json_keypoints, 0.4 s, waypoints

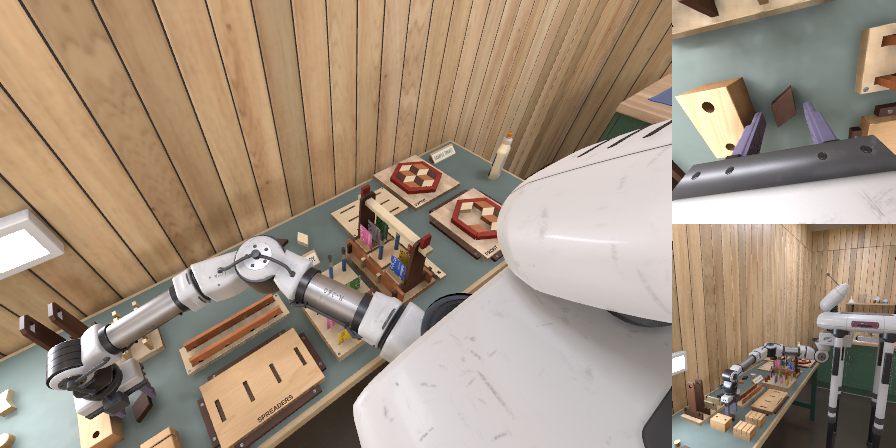R 629 501 41, 1 0 -100, 4 -100 0, 54. Base. Camera 185 235 809, 58 -38 -72, -57 -82 -4
{"arm": {"points": [628.4, 501.3, 160.6, 627.6, 537.8, 40.5, 630.4, 464.1, 40.7]}, "base": [0.0, 0.0, 0.000]}

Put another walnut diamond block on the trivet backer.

{"arm": {"points": [628.5, 502.4, 143.0, 627.4, 538.7, 22.9, 631.0, 465.1, 23.2]}, "base": [0.0, 0.1, 0.000]}
